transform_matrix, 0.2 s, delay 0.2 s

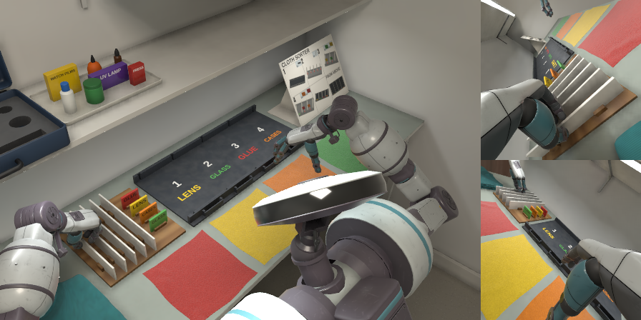R 522 -447 176, 0 -1 -100, 92 39 0, 119, tips 21 -14 152, 30 130 154, 6 130 155. L 816 207 70, 30 1 -95, -4 100 -1, 17, tips 21 -40 153, 30 -76 154, 6 -77 154. Base. Camera -139 540 1131, 53 -57 -63, -72 -70 2
right matrix: -0.388 0.922 -0.001 0.522 0.922 0.388 -0.006 -0.447 -0.005 -0.004 -1.000 0.176; gripper: 0.119; thumb: 0.021 -0.014 0.152; index: 0.030 0.130 0.154; middle: 0.006 0.130 0.155
left matrix: -0.954 -0.045 0.297 0.816 -0.045 0.999 0.007 0.207 -0.297 -0.007 -0.955 0.070; gripper: 0.017; thumb: 0.021 -0.040 0.153; index: 0.030 -0.076 0.154; middle: 0.006 -0.077 0.154
base: 0.000 0.000 0.000

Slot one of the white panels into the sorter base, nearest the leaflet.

left matrix: -0.954 -0.045 0.297 0.816 -0.045 0.999 0.007 0.207 -0.297 -0.007 -0.955 0.055; thumb: 0.022 -0.039 0.153; index: 0.030 -0.077 0.154
